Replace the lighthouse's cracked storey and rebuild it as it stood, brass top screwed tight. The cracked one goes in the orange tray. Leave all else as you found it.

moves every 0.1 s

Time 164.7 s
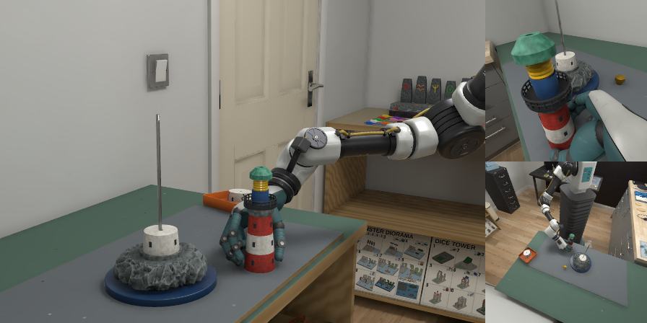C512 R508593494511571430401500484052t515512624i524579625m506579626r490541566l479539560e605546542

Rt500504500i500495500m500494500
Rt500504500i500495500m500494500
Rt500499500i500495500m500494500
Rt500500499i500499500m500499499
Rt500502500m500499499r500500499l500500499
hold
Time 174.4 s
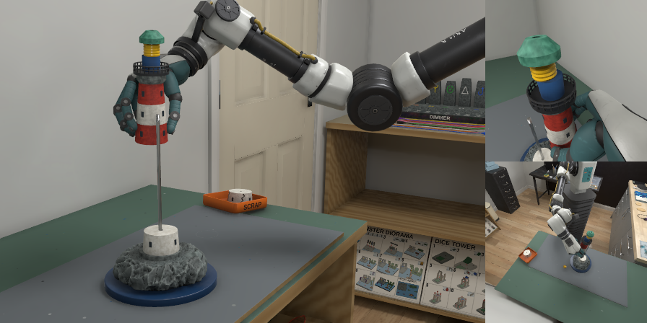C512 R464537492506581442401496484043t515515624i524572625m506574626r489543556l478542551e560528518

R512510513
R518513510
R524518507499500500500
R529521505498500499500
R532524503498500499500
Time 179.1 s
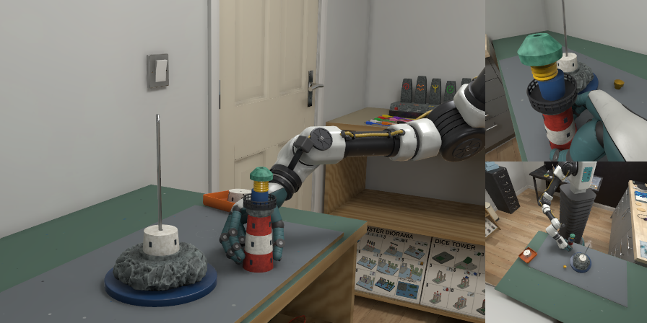C512 R507593494508576435401497484052t515510624i524577625m506578626r489543556l478542551e606547541

Rt500490500i500514500m500513500r500498506l500499503
Rt500495500r500499505l501498506
Rt500501500r500499503l500499504
Rr500500502
Rr500500502l500500502
hold
Rr500500502
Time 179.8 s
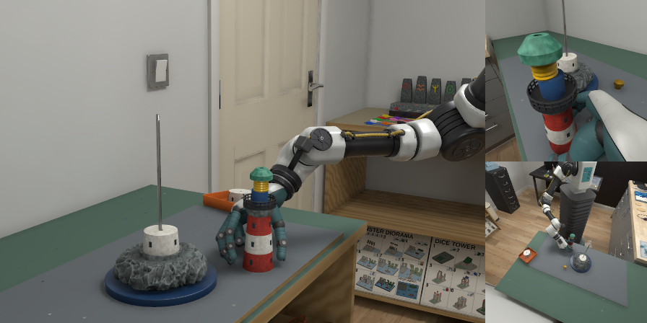C512 R507593494508576435401497484070t515504624i524589625m506590626r490541564l478540558e606547541

Rr500500502l501500501
Rl501500501
Rr500500502
R500498500r500499501l500500501
R499497506
R498497514
R496497527
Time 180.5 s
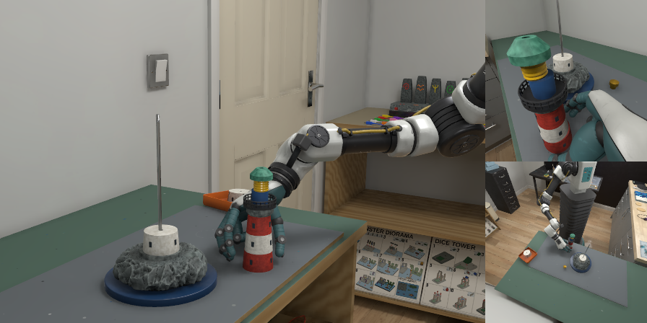C512 R506592498508576435401497484070t515504624i524589625m506590626r490540566l478539559e606545543

R495494536
R495485534503499501500
R496474526508499501500
R497459518514498502500
R498446511518497504500
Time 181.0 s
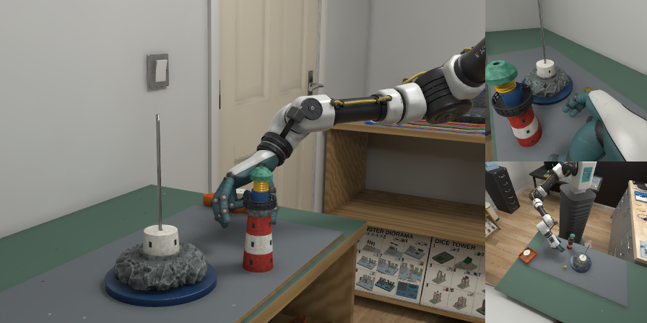C512 R504580514508584447402497482070t515504624i524589625m506590626r490540566l478539559e603531556

R501439501520496504500
R503439490521496504500
R505448478520497503500
R506458469518497503500
R506467466515498503500
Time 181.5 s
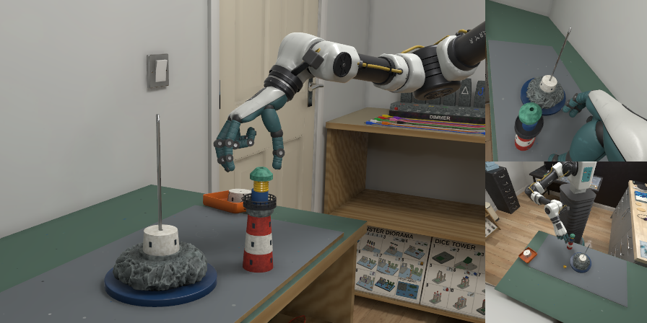C512 R506554506503598480403498475070t515504624i524589625m506590626r490540566l478539559e599520562

R505475466513498503500
R505483468512498502500
R505486469511498501500
R505488474509498501500
R504492481506498500500
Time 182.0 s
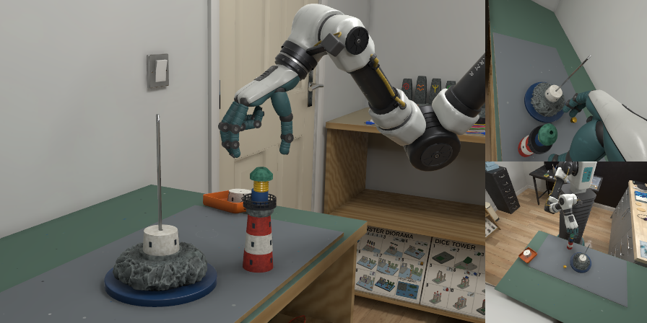C512 R508546493500600498404499473070t515504624i524589625m506590626r490540566l478539559e589548528

R503496490
R501498496502499500500
R501499499
hold
R501501498t500506500i500495500m501495499
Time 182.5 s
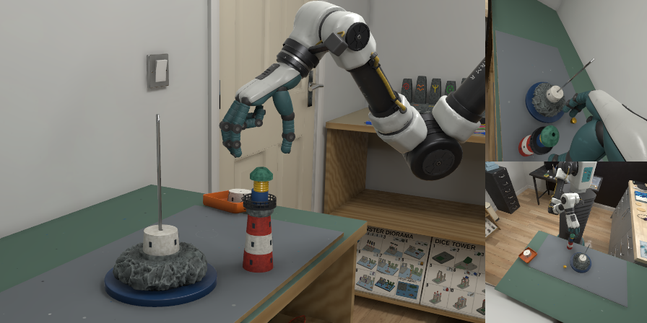C512 R508546492500600500404500472070t515504624i524589625m506590626r490540566l478539559e587551520

R501506498
R501511498t500506500i500495500m500495500
R501514499499500500500t500502500i500499500m500499500
R501514499t500508500i500496500m500496500r500500499l501500499
R501512499t500502500i500498500m500499500r501500500l501500500
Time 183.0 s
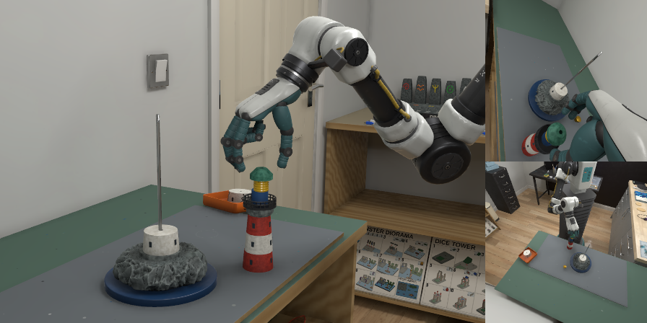C512 R509553492500600499404500472055t515513624i524583625m506583625r490540565l479539559e591553521

R500509498t500510500i500494500m500495500r500500499l501500499
R500507499t500497500i500501500m500499500r500500501l500500501
R501505499i500501500m500500501
Rm500502500
Rm500501500
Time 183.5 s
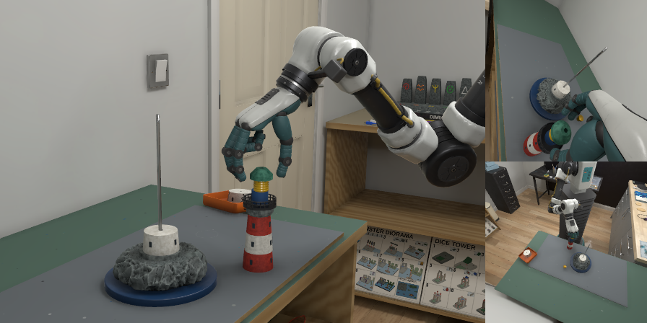C512 R509556492500600499404500472056t515512624i524582625m506582625r490540566l479539560e593554520

hold
hold
R500498498501501499500t500506500i500495500m500495500
hold
Ri500495500m500495500
R501498499t500504500i500495500m500495500
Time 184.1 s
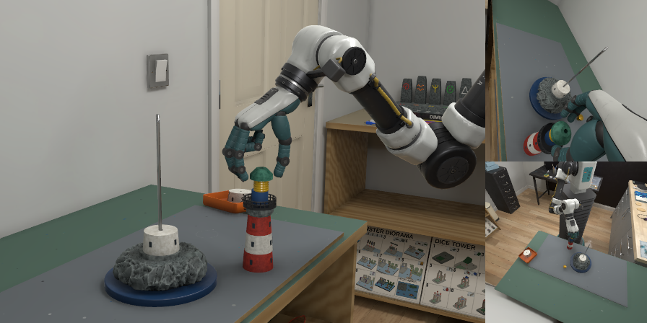C512 R508556492501600500404501473045t515517624i524577625m506577625r490540566l479539560e592554518

R501498499t500504500i500495500m500495500
Ri500495500m500495500
Rt500504500i500495500m500495500
Rt500504500i500495500m500495500
Rt500504500i500495500m500495500
Rt500501500i500499500m500499500
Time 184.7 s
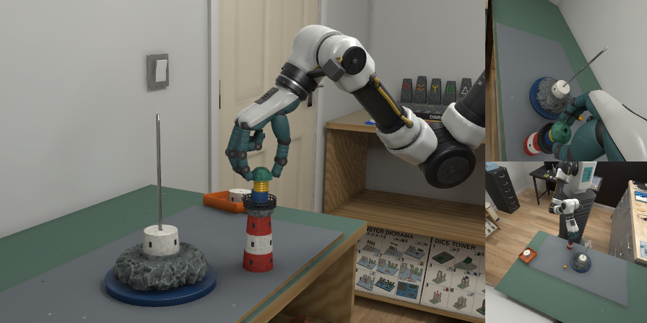C512 R508556492501600500404501473033t515521625i524569626m506569626r490540566l479539560e592554518

Rt500506499i500498499m500498499r500500499l500500499
Rt501510498i499497499m500497498r500500497l500500497
Rt501509498l501500497
Rt501509498i499495499m500495498r500500497
R501498499m500495499r500500497l501501498
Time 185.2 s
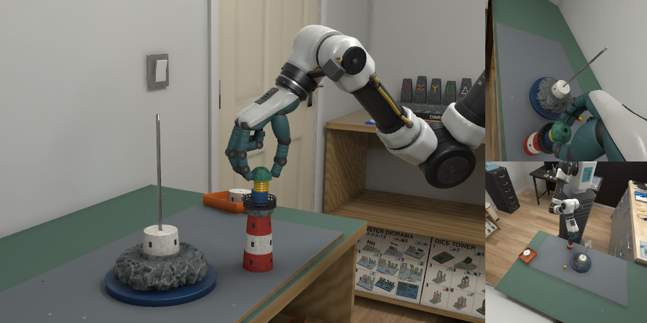C512 R508556492501600500404501473032t515522624i524570625m506570625r490540563l479539557e592554518

R501494499l501500498
R500490499r500500497l500500498
R497482503r500500497l500500498
R494478510
R487484524t500509499r500501497l500501498
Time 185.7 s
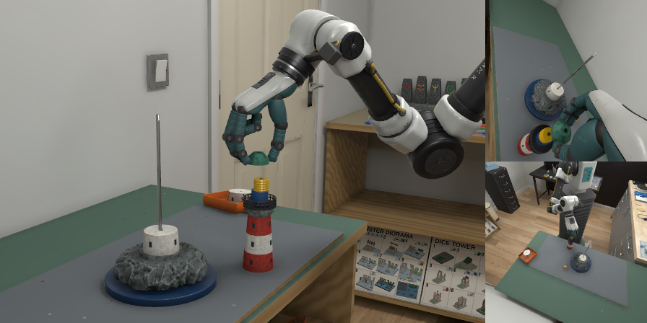C512 R507549495501600500404501473032t515522624i524569625m506569625r490540559l479540554e588551523

R480498537
R474510546
R472519549r500501499l500501498
R472525550
R472528548
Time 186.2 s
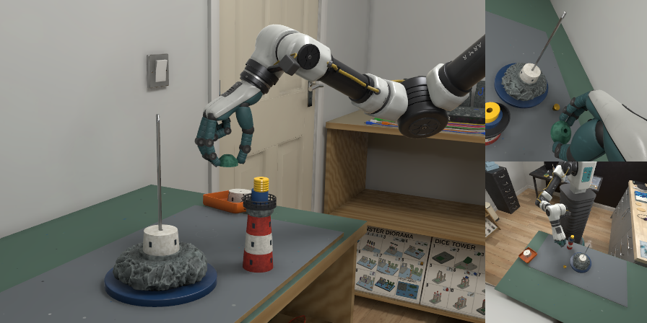C512 R493557520502600500404501473032t515522625i524569625m506569625r490541557l478542551e589536545

R473532547r499501499
R474535546
R475538544
R477542542
R480545535
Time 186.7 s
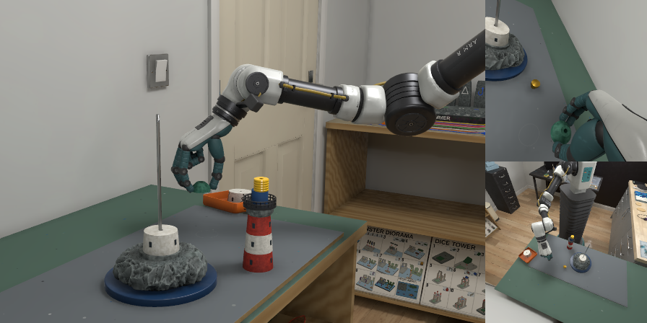C512 R479577543501600499404501473032t515522625i524569625m506569625r490542556l478542551e582534541

R485546527
R492541515
R498532504
R501521499
R501510498
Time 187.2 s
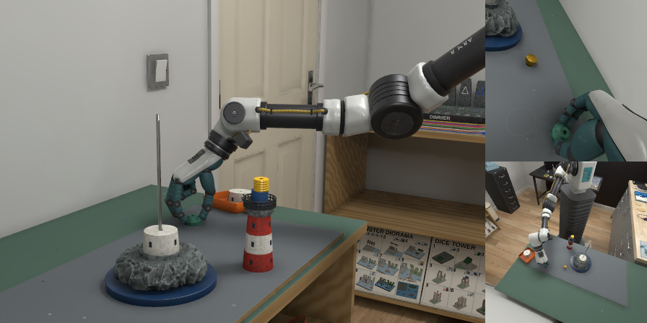C512 R476594549501600500404501473025t515526624i523565624m506567625r490542556l478542551e574534533

R502505499i500498500m500497499r500501500
R502504498i500499500r500501501l501500501
Rr500500501
Rr500500501l501499502
Rt500505499m500498500
Rt500502500i500499500m500499500l499500500
Rt500499500i500501500m500501500r500500499l500501499
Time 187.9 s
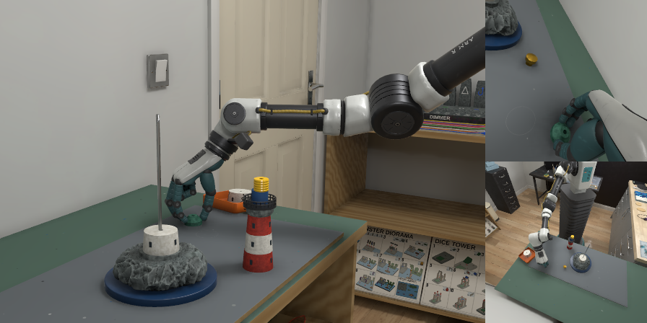C512 R476594549500600500404500473027t515525624i523566625m507567625r490542558l478541552e573534532

Rt500497500i500503500m500503500
Rt500495500i500506500m500506500
Rt500487500i500515500m500514500r500498503l501498502
Rt500487500i500516500m500515500r500497504l500499503
Rm500509501r500499506l500498505
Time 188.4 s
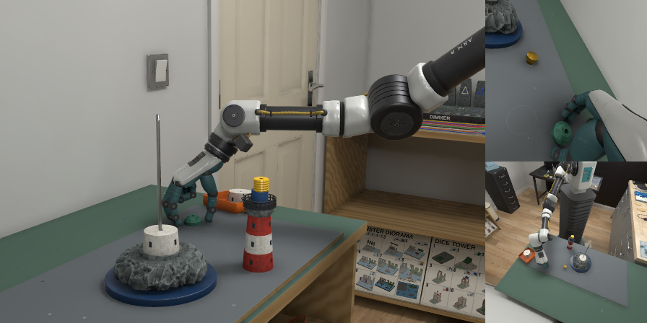C512 R476595550501600500404501473054t515512624i523579625m507582625r490540560l478540554e573534532

Rt500495500i500509501m500502501r500500504l500499503
Rt500501500m500498501l500500502
Rt500503500i500499500r500500502l500500502
Ri500496500r500500502
Ri500496500r500500502
Rm500499500r500500502l501500501
R502499499i500499500l501500501
R502492499
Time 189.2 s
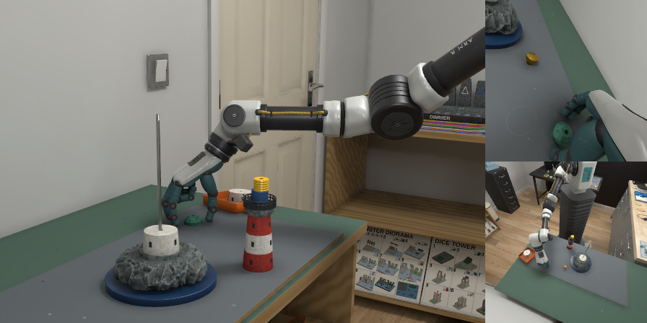C512 R475595549500600500404500473055t515512624i523582625m506582625r490540566l479540559e573534532

R502482498l500499501
R503466496
R506455492
R512451481
R519455468500499500500
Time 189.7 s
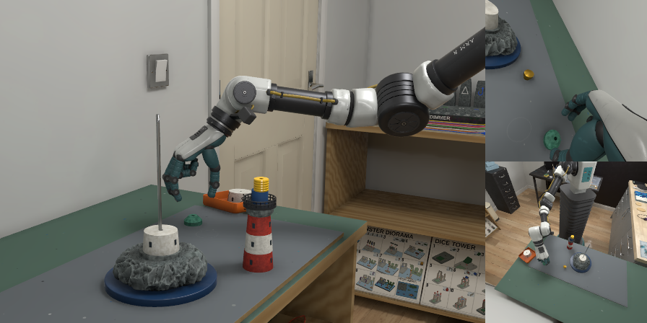C512 R478579545500600500404500473054t515512624i523582625m506581625r490540566l478539560e579534539

R525462458
R528466451
R530469447
R530472446
R530475445
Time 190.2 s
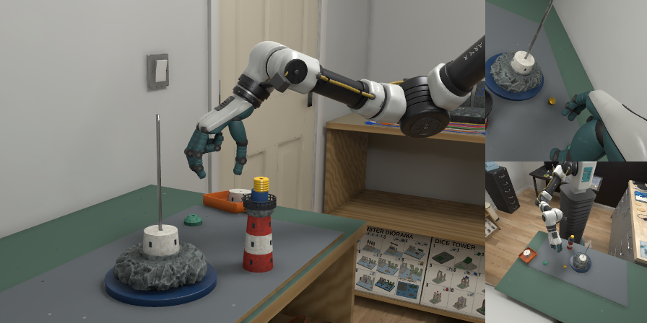C512 R492562521500600501404500472054t515512624i523582625m506581625r490540566l478539560e590537545

R530477445
R530479447
R528480448
R523483458
R515488470
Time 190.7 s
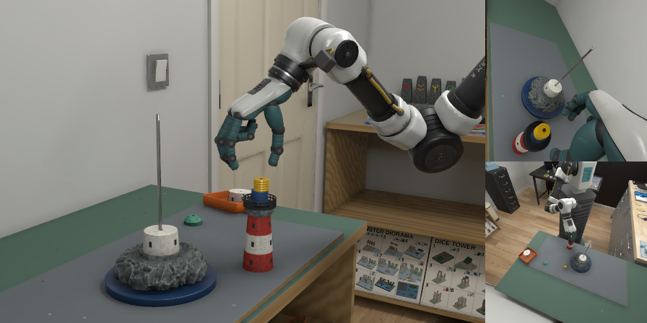C512 R506552496500600500404500472054t515512624i523582625m506581625r490540566l478539560e590550525

R508493484
hold
hold
hold
hold
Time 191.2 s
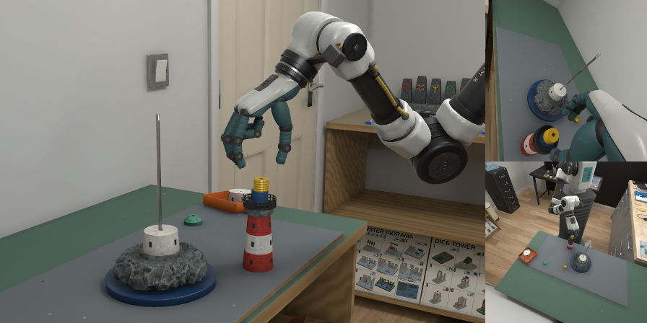C512 R508550492501600500404501472054t515512624i523582625m506581625r490540566l478539560e589552519

hold
R500498497
hold
hold
R501499499
hold
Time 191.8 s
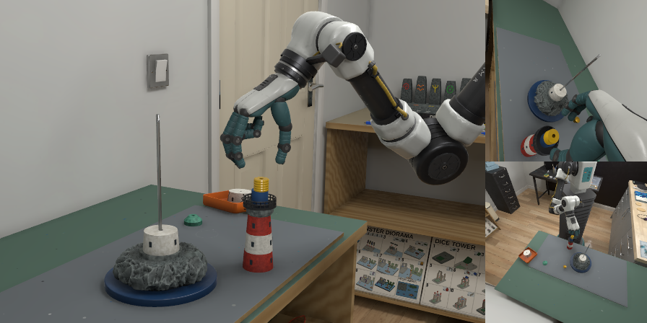C512 R508550492501600500404501472054t515512624i523582625m506581625r490540566l478539560e589552519

R501501499t500505500i500495500m500495500
R502507499
R502514499500500501500t500505500i500495500
R502516499t500503500i500499500
R501514499t499500500i500499500
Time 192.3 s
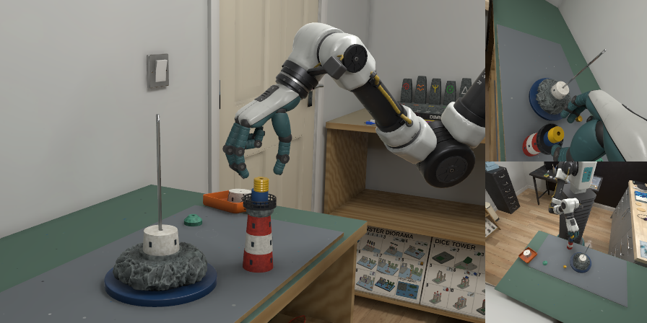C512 R508555492500600500404500472044t515517624i523577625m506576625r490540566l478539560e592554519

R501512499t500502500i500498500m500498500
R501509499t499500500i500499500m500499500
R501504499t500501500m500501500
Rm500501500
hold
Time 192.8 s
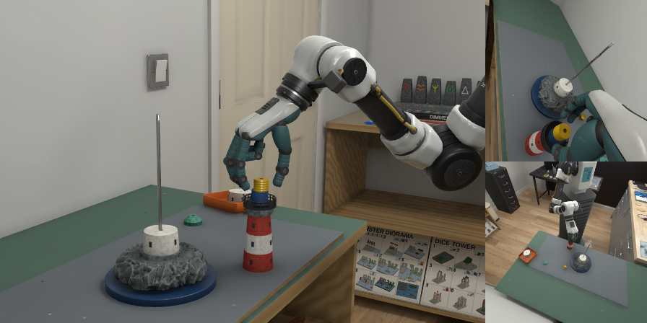C512 R509560492500600500404500472042t515518624i523576625m506576625r490540566l478539560e595555519

hold
Rt500505500i500495500m500495500
R500498498499500500500
Ri500495500m500495500
Rt500504500i500495500m500495500
Rt500504500i500495500m500495500
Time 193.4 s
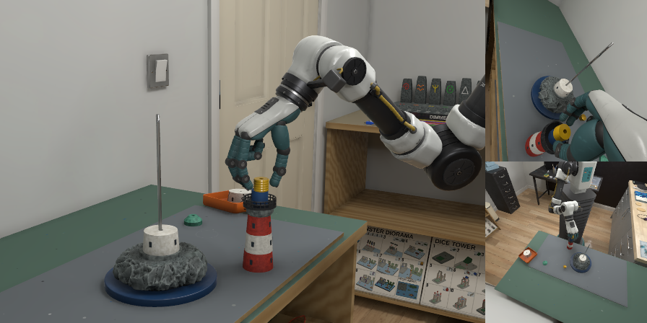C512 R508560491500600499404500472030t515524624i523569625m506569625r490540566l478539560e595555519

Rt500504500i500495500m500495500
Rt500504500i500495500m500495500
Rt500504500i500495500m500495500
Rt500504500i500495500m500495500
Rt500499500m500499500
